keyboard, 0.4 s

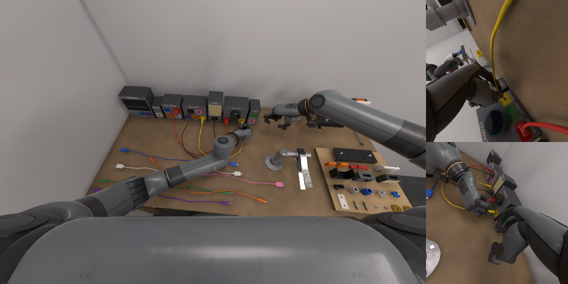R 284 522 420, -7 100 1, -81 -6 58, 19, tips 17 21 107, 26 70 109, 6 44 75, -13 40 66. L 145 576 452, 3 30 95, -99 -13 7, 0, tips 23 -48 121, 25 -64 123, 6 -35 76, -12 -33 68. Base. Head 0 58. Camera 1441, 0 85 53, 100 0 0

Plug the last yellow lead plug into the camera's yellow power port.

L> a3 f3 w4 k1 e5
